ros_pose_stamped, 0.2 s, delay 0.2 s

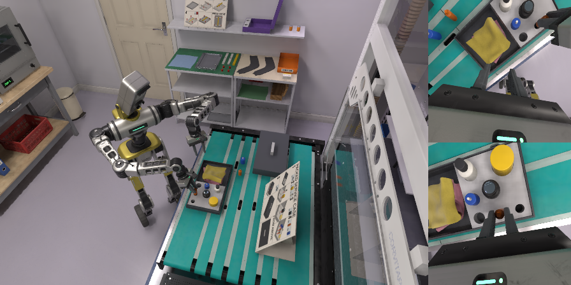R 566 109 78, 31 26 -91, 65 -76 0, 20. L 425 240 182, 26 0 -97, -17 -98 -5, 40. Base. Camera 1404 -247 1370, -60 36 -71, 55 84 -4
right_pose: {position: {x: 0.5661, y: 0.1090, z: 0.0783}, orientation: {x: -0.919, y: -0.336, z: -0.195, w: 0.071}}
right_gripper: {position: 0.0201}
left_pose: {position: {x: 0.4247, y: 0.2401, z: 0.1820}, orientation: {x: -0.988, y: 0.086, z: -0.131, w: 0.013}}
left_gripper: {position: 0.0397}
base: {forward: 0.0000, left: 0.0000, turn_left: 0.000}

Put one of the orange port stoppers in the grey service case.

right_pose: {position: {x: 0.5664, y: 0.1098, z: 0.0501}, orientation: {x: -0.919, y: -0.336, z: -0.195, w: 0.071}}
right_gripper: {position: 0.0152}
left_pose: {position: {x: 0.4248, y: 0.2399, z: 0.1817}, orientation: {x: -0.988, y: 0.086, z: -0.131, w: 0.013}}
base: {forward: -0.0003, left: 0.0000, turn_left: 0.000}
